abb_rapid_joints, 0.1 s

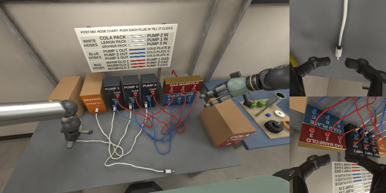R joints 122 99 -111 123 -61 8 -7, 491 -391 329, 54 38 -75, -57 82 0, 25, tips 0 -22 129, 23 102 129, 0 20 130, -23 103 129. L joints 87 46 -123 106 -73 -29 148, 467 370 53, 13 38 -92, -99 10 -10, 26, tips 0 22 129, 23 -101 130, 0 -21 131, -23 -103 129. Torso joints 813. Base. Camera 132 -11 738, 66 -8 -75, -13 -99 0
T_ROB_R: MoveAbsJ [122.4,99.4,-110.7,122.9,-61.3,8.4,-6.9], vmax, fine, tool0;
T_ROB_R: g_MoveTo 25.1;
T_ROB_R: Set_thumb [0.0,-22.3,128.7];
T_ROB_R: Set_index [23.0,102.3,129.2];
T_ROB_R: Set_middle [0.0,20.5,130.4];
T_ROB_R: Set_ring [-23.0,102.7,129.2];
T_ROB_L: MoveAbsJ [87.1,45.9,-122.8,105.7,-73.0,-28.9,148.2], vmax, fine, tool0;
T_ROB_L: g_MoveTo 25.7;
T_ROB_L: Set_thumb [0.0,22.4,128.9];
T_ROB_L: Set_index [23.0,-101.3,130.5];
T_ROB_L: Set_middle [0.0,-21.0,130.6];
T_ROB_L: Set_ring [-23.0,-102.7,128.8];
Set_torso [813.3];
Set_base [0.0,0.0,0.0];

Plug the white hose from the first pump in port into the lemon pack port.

T_ROB_R: g_MoveTo 24.9;
T_ROB_R: Set_thumb [0.0,-22.7,128.8];
T_ROB_R: Set_index [23.0,102.6,129.0];
T_ROB_R: Set_middle [0.0,21.2,130.4];
T_ROB_R: Set_ring [-23.0,102.9,129.2];
T_ROB_L: MoveAbsJ [86.5,45.7,-122.8,105.0,-72.5,-29.0,148.0], vmax, fine, tool0;
T_ROB_L: g_MoveTo 24.3;
T_ROB_L: Set_thumb [0.0,20.9,128.9];
T_ROB_L: Set_index [23.0,-102.2,129.9];
T_ROB_L: Set_middle [0.0,-19.3,130.5];
T_ROB_L: Set_ring [-23.0,-102.8,128.8];
